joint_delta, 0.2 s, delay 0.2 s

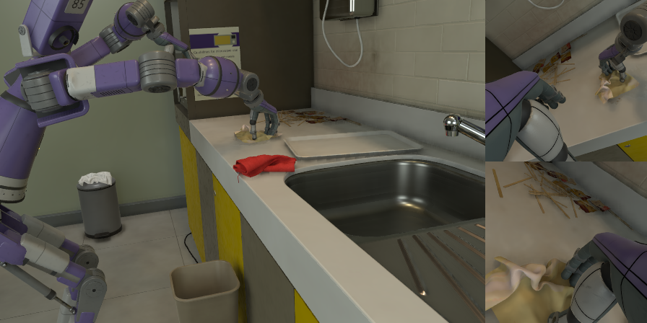R joints -48 144 64 56 119 -40 -3, 720 -223 895, -2 15 -99, 96 29 3, 47, tips 15 14 124, 21 76 125, 4 74 125, -12 71 122. L joints 148 9 -81 94 -101 97 -97, 497 -81 1112, 0 0 -100, -100 0 0, 96, tips 15 12 123, 21 -106 124, 4 -106 125, -13 -107 122. Torso joints 340. Camera 48 -1447 1192, 42 87 -27, 89 -45 -6

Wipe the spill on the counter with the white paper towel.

R570480415667415572669498t501503500i500499500m500502501r500499500 L500500500499500500500500
